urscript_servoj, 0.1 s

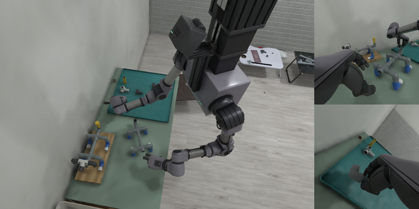R joints 19 3 60 -28 -97 117, 443 -402 68, -1 3 -100, -47 -88 -2, 15, tips 15 32 124, 22 62 125, 5 61 125, -11 40 61, -27 38 56. L joints -17 2 126 45 -71 -21, 366 126 191, 1 -47 -88, -86 45 -25, 55, tips 15 -12 124, 24 -82 125, 5 -82 125, -11 -40 66, -27 -38 59. Torso joints 586. Base. Camera 539 560 1428, -22 -53 -82, -94 35 3
servoj([0.3271, 0.0610, 1.0507, -0.4851, -1.6853, 2.0454]) # right
rq_move(216) # right
set_thumb([0.015, 0.032, 0.124]) # right
set_index([0.022, 0.062, 0.125]) # right
set_middle([0.005, 0.061, 0.125]) # right
set_ring([-0.011, 0.040, 0.061]) # right
set_little([-0.027, 0.038, 0.056]) # right
servoj([-0.3048, 0.0386, 2.2001, 0.7770, -1.2319, -0.3671]) # left
rq_move(109) # left
set_thumb([0.015, -0.012, 0.124]) # left
set_index([0.024, -0.082, 0.125]) # left
set_middle([0.005, -0.082, 0.125]) # left
set_ring([-0.011, -0.040, 0.066]) # left
set_little([-0.027, -0.038, 0.059]) # left
set_torso([0.586])
set_base([0.000, 0.000, 0.0000])

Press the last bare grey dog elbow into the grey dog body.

servoj([0.3052, 0.0843, 1.1701, -0.3830, -1.7464, 1.9004]) # right
rq_move(255) # right
set_thumb([0.017, 0.049, 0.119]) # right
set_index([0.021, 0.053, 0.123]) # right
set_middle([0.005, 0.053, 0.121]) # right
set_ring([-0.011, 0.040, 0.059]) # right
set_little([-0.027, 0.038, 0.054]) # right
servoj([-0.2937, 0.0448, 2.1705, 0.9565, -1.1832, -0.4308]) # left
rq_move(108) # left
set_thumb([0.015, -0.011, 0.124]) # left
set_index([0.024, -0.081, 0.126]) # left
set_ring([-0.012, -0.040, 0.066]) # left
set_base([0.000, 0.000, -0.0002])
